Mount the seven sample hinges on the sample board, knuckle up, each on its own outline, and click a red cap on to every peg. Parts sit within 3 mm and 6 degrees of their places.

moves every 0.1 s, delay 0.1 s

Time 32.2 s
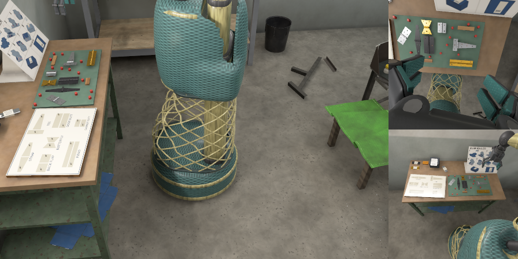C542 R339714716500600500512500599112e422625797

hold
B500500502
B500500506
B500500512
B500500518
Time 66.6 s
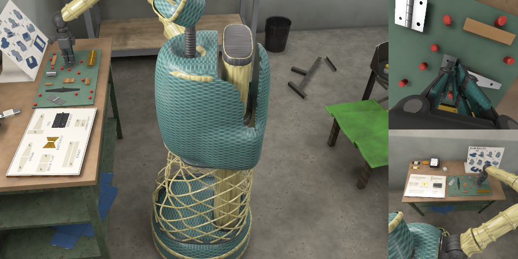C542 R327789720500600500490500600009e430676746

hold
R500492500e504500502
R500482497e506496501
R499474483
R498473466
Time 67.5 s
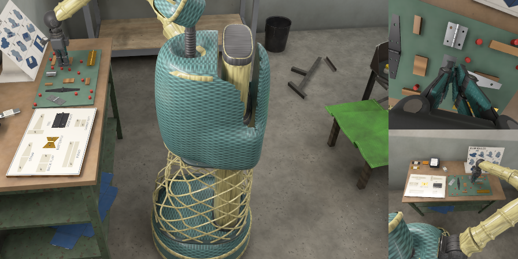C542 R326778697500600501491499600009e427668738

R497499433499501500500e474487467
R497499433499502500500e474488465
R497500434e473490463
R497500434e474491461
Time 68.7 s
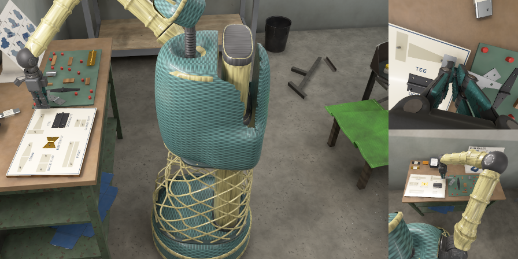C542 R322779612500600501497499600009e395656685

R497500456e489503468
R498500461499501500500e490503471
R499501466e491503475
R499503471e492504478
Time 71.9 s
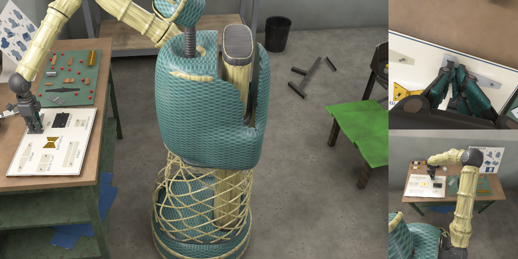C542 R320789584500600500498500600009e384663660

hold
R500501500500500500500
hold
hold
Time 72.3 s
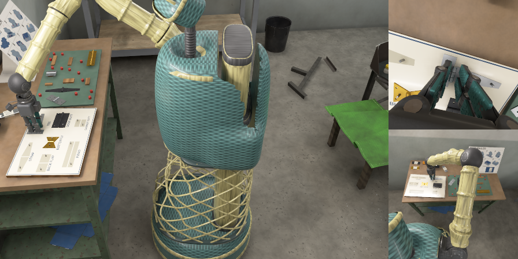C542 R320789584500600500498500600019e384662659

hold
R500493500
R500484503e505495508
R498478515e508492518
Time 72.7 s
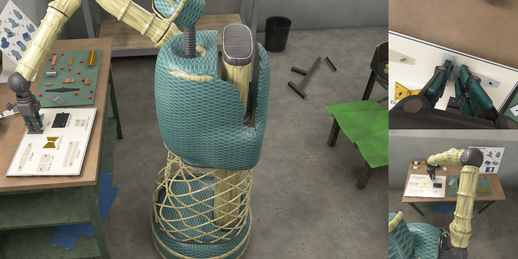C542 R320787585500600500498500600020e384662659

R496478529500499500500e511491527
R493484544e511494536
R492493555500499500500e511499542
R491498560500499500500e511502543
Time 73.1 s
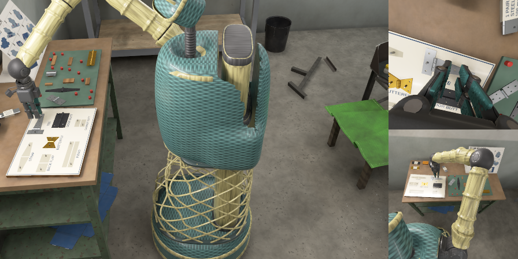C542 R318779600500600500497500600020e389659671

R491499561500499500500e511504542
R491499560500499500500e512505541
R491499560501498500500e512506539
R491500560e512508537
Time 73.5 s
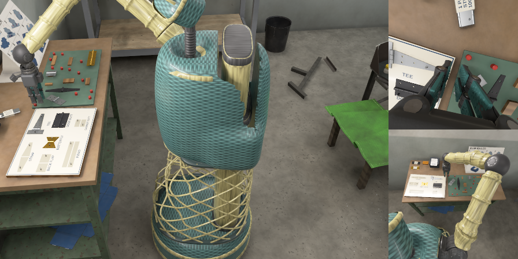C542 R314779626500600499495501600020e394660690

R491500560500499500500e513508536
R492500559500499500500e514509534
R492499557501499500500e513510532
R492500554501499500500
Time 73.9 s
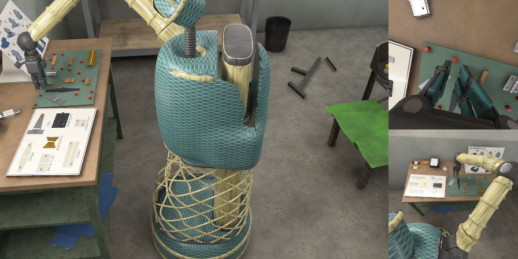C542 R311779653500600499493501600020e400664707

R492500551
R493499546501499500500
R494499541501499500500e509510520
R495500536500499500500
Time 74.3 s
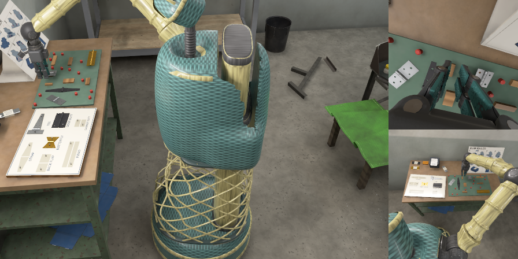C542 R307779675500600500492500600020e405668718

R495500534500499500500
R496499529
R497500524
R497501519
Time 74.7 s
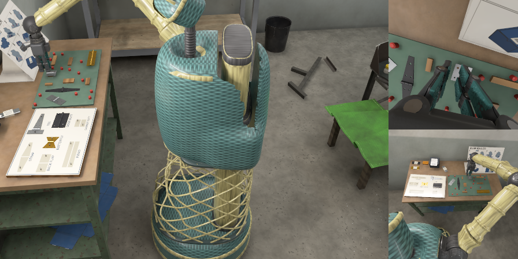C542 R305779689500600499491501600020e408672725

R497503515e502506507
R499505507
R500506501
R500503499
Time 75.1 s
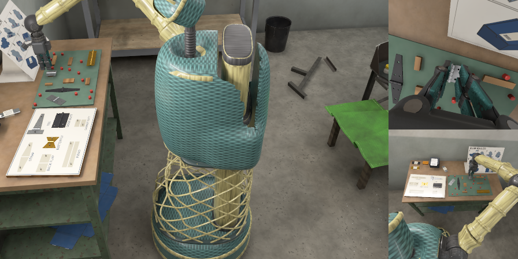C542 R304781694500600500491500600020e409674728

hold
hold
R501506499500499500500
R501512499
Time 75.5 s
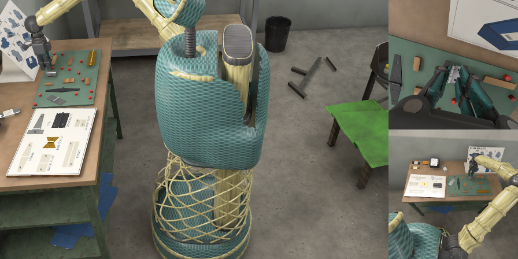C542 R304782694500600500491500600020e408674727

R500515500
R500514500
R500511499
R500507499
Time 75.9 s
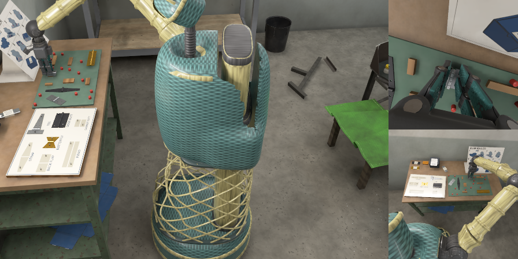C542 R304788694500600500490500599020e406676727

hold
R501502500500500500490
R501502500500500500490
R501502500500500500490
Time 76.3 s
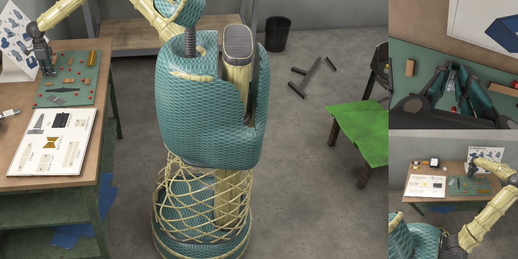C542 R304789694500600500490500599013e406677727

R500501499500500500490
hold
R500501500
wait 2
R500492500e503500503
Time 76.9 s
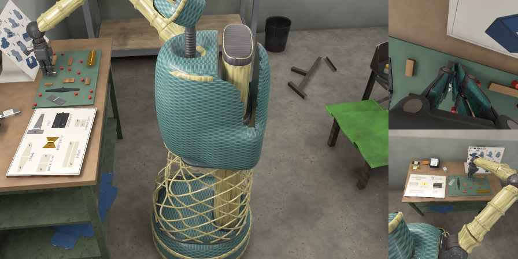C542 R304789694500600500490500599008e406677727

R502482497500499500500
R509475486500495500500
R517474472500489500500
R525483457501483500500e509485497
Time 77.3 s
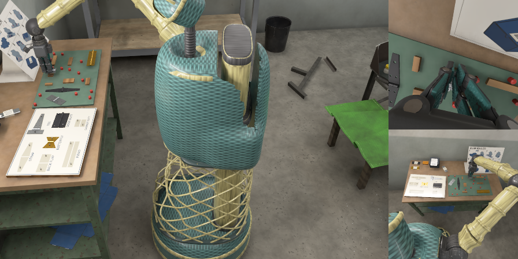C542 R306783692500600500486500599008e409674728

R531493448500479499500e505488495
R534498445500477499500e502490493
R534499444500476499500e500491492
R534500443499476499500e497492490
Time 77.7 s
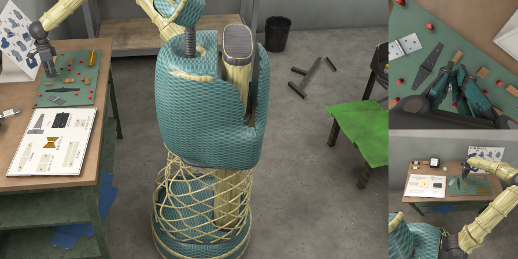C542 R319779671500600501458499591008e411668725

R534500444499476499500e495492488
R534500444499476500500e493493486
R534500444499476500500e491494483
R534500443500476499500e489494480
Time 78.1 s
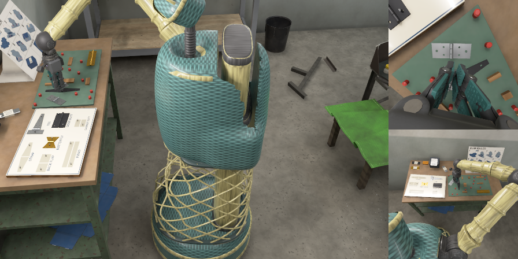C542 R334779646500600501428499570008e409664719

R533500444500476499500e487495478
R532500447499477499500e487495477
R530499450499479499500e487496477
R528500454499481500500e487497477
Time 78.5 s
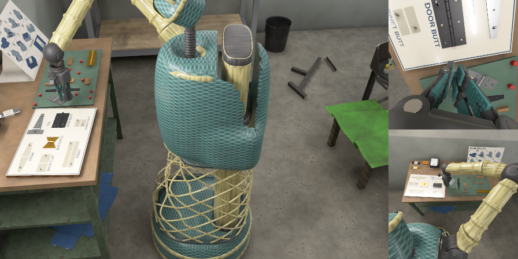C542 R348779623500600501408499540008e404661709

R525501457499482500500e487498477
R522501462499484499500e487499478
R520501467500486499500e488500479
R517502471500488500500
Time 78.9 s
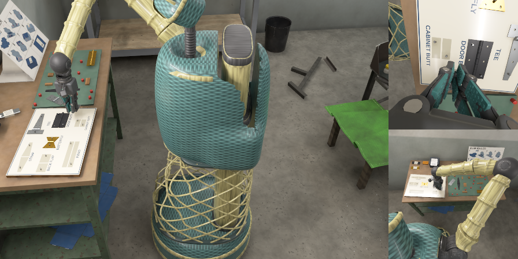C542 R359779604500600501401500514008e399659698

R515503475499490500500
R511505481499494500500
R508508487
R504509493
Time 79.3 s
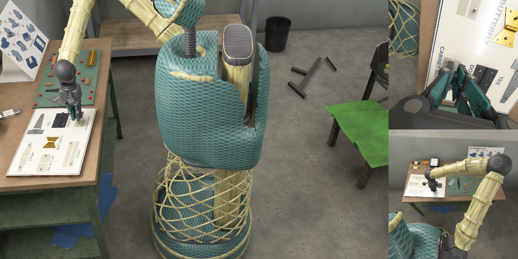C542 R366780593500600500400500499008e395659690

R501508498
R500504500
hold
R500499500500499500500
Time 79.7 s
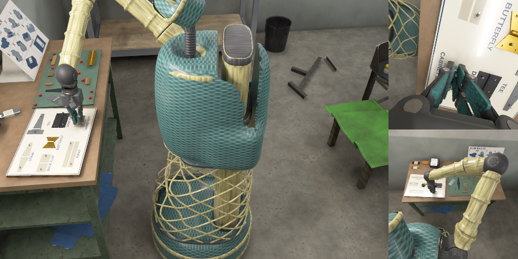C542 R367784592500600500400500499008e393659688

hold
R500500500
hold
R501503499e497504500
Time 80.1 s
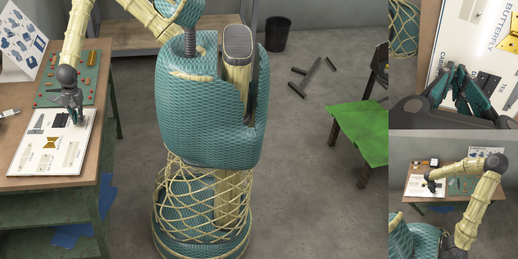C542 R367784592500600500400500498008e393660688

R501507500500501500500
R500508500
R500508500
R500507500
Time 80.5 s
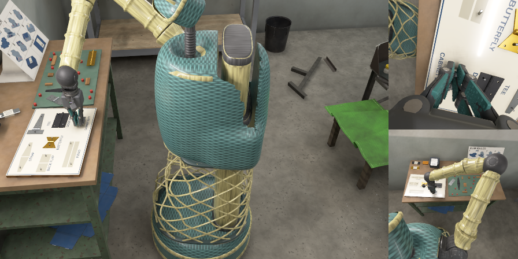C542 R367786592500600500400500499008e392661687

R500507500
R500506500
R501504500
hold
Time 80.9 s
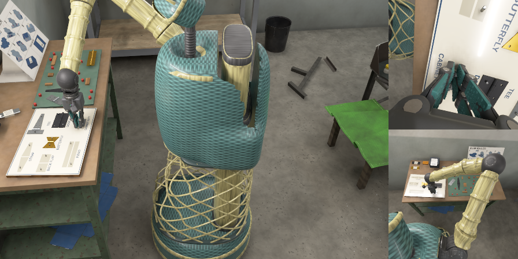C542 R367789592500600500400500499008e391662686

hold
R500501499
hold
R500501499500500500512
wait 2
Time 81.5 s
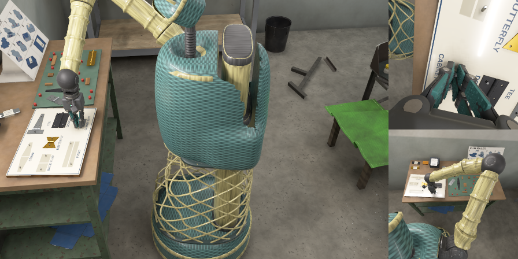C542 R367789592500600500400500499010e391662686

hold
hold
hold
R499493500
R499484503e507496510
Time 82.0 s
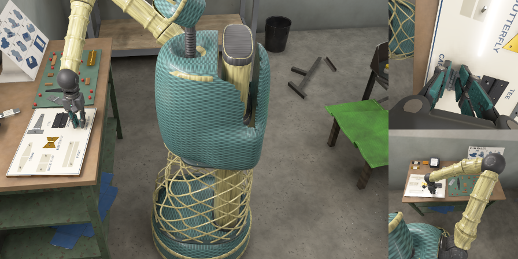C542 R367789591500600500400500499020e391662686

R499478516e514495523
R498478531500499500500e520496535
R496485546e524500546
R495493556e527506552
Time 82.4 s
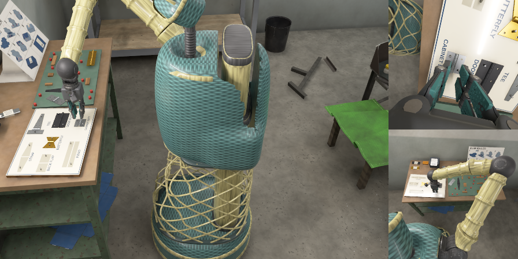C542 R366780601499600500400499498021e397660696

R495499561500499499500e529510554
R494500562e531512552
R494500562501499500500e532514550
R495499562e534516548
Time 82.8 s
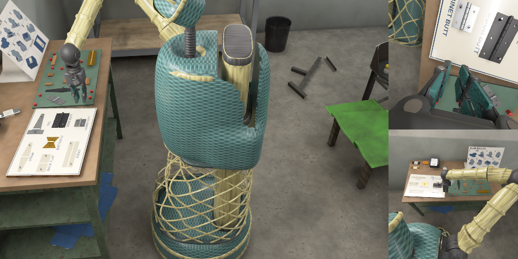C542 R364779627500600499400500497021e409664719

R495499562501498500500e536517546
R494500562e537519543
R494500562501499500500e537520539
R494500562e538521536
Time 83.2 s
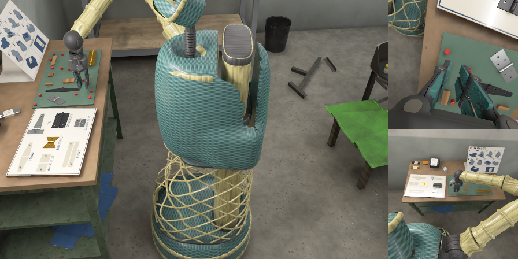C542 R361779655500600499400500495021e425672740

R494499562501499500500e537523533
R494499562e536524531
R494499561502499500500e535524528
R494500560502499500500
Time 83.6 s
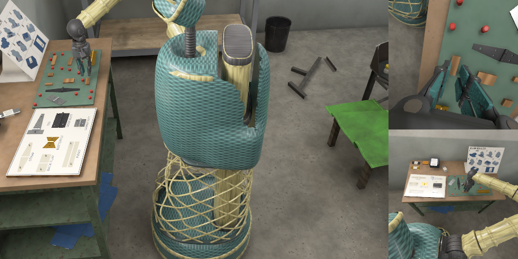C542 R359779682500600499400500493021e442683756

R494500556501499500500
R495499553501499500500
R495499548e522520514
R496499544501499501500
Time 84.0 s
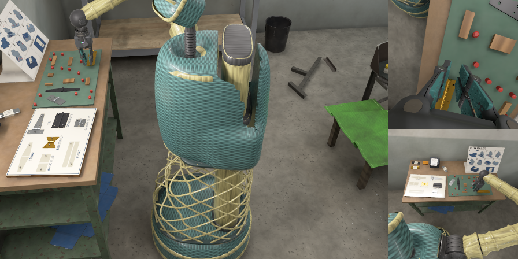C542 R357779706500600499400500492021e456693765

R496499540
R497499535
R496499530
R497500526501499500500
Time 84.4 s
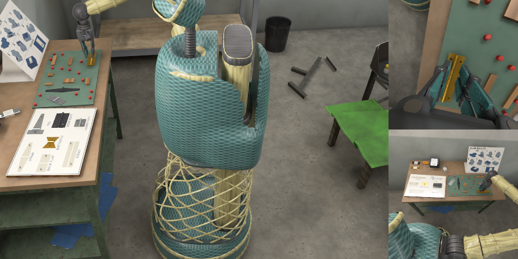C542 R355779723500600499400499491021e463700770

R498502520
R498503515501500500500
R499504508e501506502
R500505502
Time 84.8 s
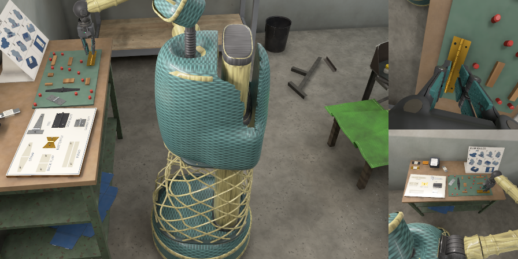C542 R354781731500600500400500490021e466703771

hold
hold
hold
hold
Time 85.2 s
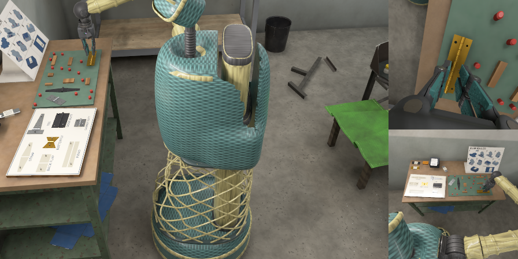C542 R354782731500600500400500490021e466704772

R500500499
hold
hold
R500499499
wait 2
R500506499
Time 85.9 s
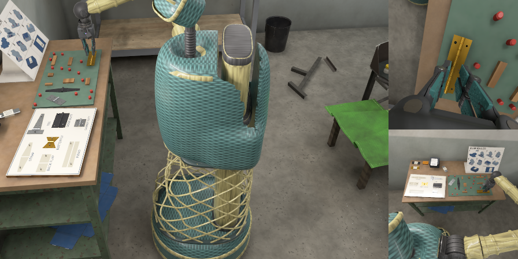C542 R354782731500600500400500490021e466704772

R500512499
R500514499
R500513499
R500511499
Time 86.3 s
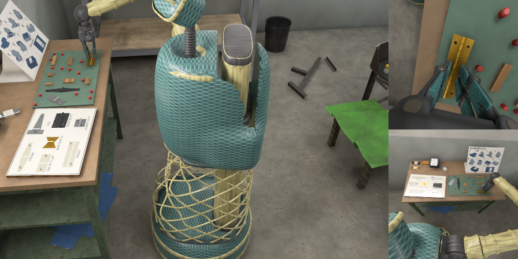C542 R354787731500600500400500490021e465704771

R500507499
R500503500
hold
R500501500500500500490
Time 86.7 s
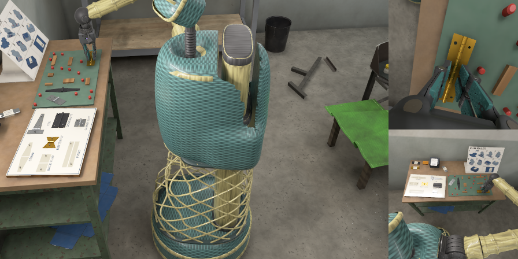C542 R354789731500600500400500490021e464705771

R500501500500500500490
R500502500500500500491
R500501499500500500495
R500501499500500500495
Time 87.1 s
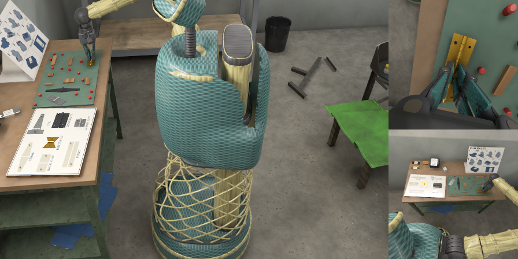C542 R354789731500600500400500490009e464705771

hold
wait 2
R500492499
R500482497
R501474485e500492498
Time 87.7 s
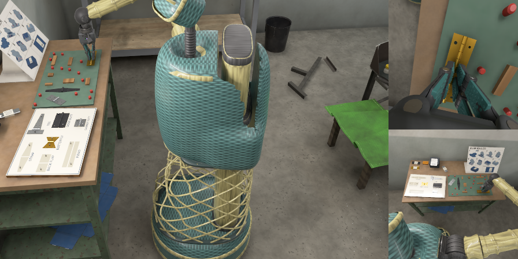C542 R354789731500600500400500490009e464705771

R503473470e494487495
R504481453e486480491
R504491441500501500500e478476487
R504497436e472474483
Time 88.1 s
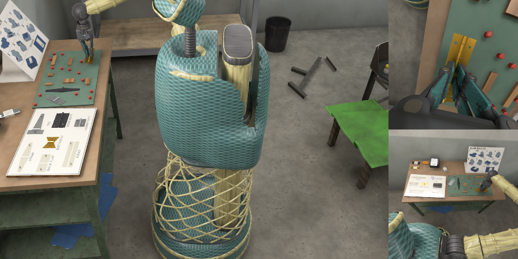C542 R355779719500600500400500490009e462699769

R505500436e470474481
R504500436499501500500e467474478
R505500436e465474475
R505499435e464475472
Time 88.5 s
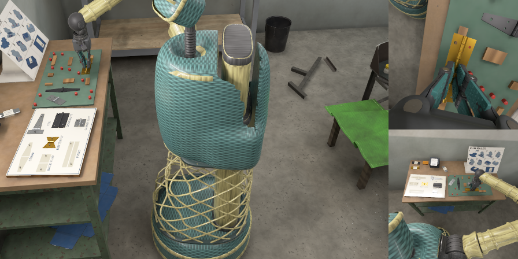C542 R357779691500600501400500492009e448687761

R505499435499501500500e462476469
R504499435e461477466
R504500436499501500500e461478463
R505500436e462479460
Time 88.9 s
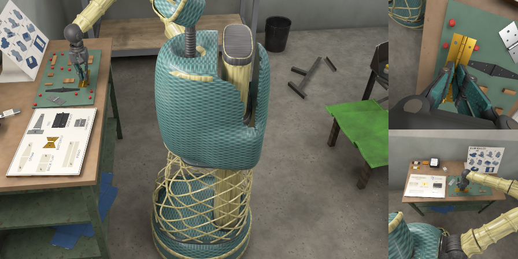C542 R359778663500600501400500493009e432675747

R505499435499501500500e462481457
R504499435e463483454
R504500436e465484452
R504500436499501500500e466486450
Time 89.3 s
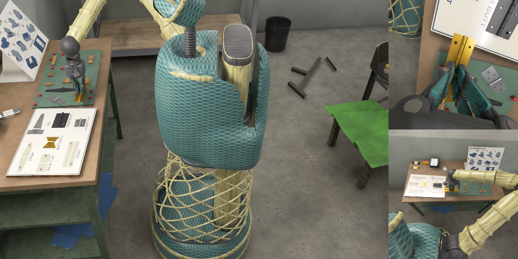C542 R361778636500600501400500494009e415666727

R504499435e468488448
R504499435e470491446
R504500436499501500500e473493445
R504499436e475494445
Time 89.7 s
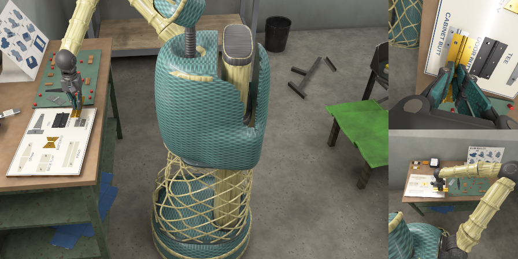C542 R363779608500600501400500495009e401660703

R504499437499501500500e478496445
R503499440e481498447
R504500444e485500451
R503499449e488501455
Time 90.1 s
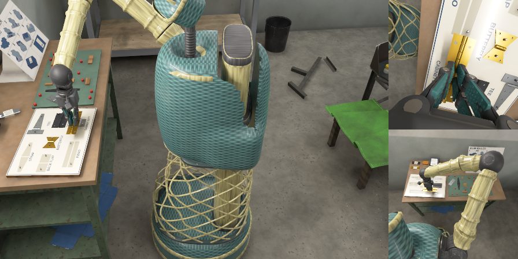C542 R365779581500600501400500497009e391658679

R503499453499501500500e490502459
R502500458e492503463
R502501462e494503467
R502501468e495504472
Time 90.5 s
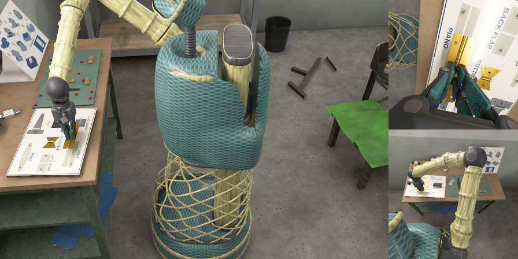C542 R367779560501600501400501498009e387659660

R502502473e495504476
R501505480e496505481
R501508486e496505485
R501509493e497505491
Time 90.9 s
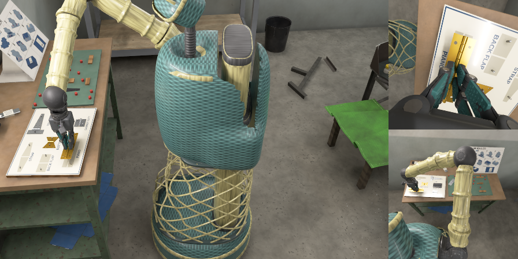C542 R367780548500600500400500498009e385661649

R500507498500501501500e498503496
Re499502499
R500500500
hold
